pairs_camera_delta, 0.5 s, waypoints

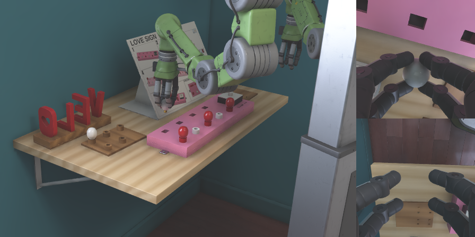R 416 -207 1919, -4 92 40, -49 33 -81, 30, tips 18 -23 146, 18 23 147, -18 23 146, -18 -23 147. L -41 -54 1710, -5 92 40, -32 36 -88, 5, tips 19 11 146, 18 -10 146, -18 -10 146, -18 11 146. Base. Camera 732, 4 -92 -40

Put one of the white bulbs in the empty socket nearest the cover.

R: position x=+0 y=+0 z=+0 grip=-1 index index_x=+0 index_y=+0 index_z=+0 middle middle_x=+0 middle_y=+1 middle_z=+0 ring ring_x=+0 ring_y=+0 ring_z=+0 | L: position x=+132 y=-16 z=+24 rotation rx=+2.3 ry=-47.6 rz=-21.1 grip=-5 thumb thumb_x=-1 thumb_y=-6 thumb_z=-3 index index_x=+0 index_y=+9 index_z=-3 middle middle_x=+0 middle_y=+8 middle_z=-4 ring ring_x=+0 ring_y=-9 ring_z=-3 | base forward=+0 left=+0 turn_left=+0.0
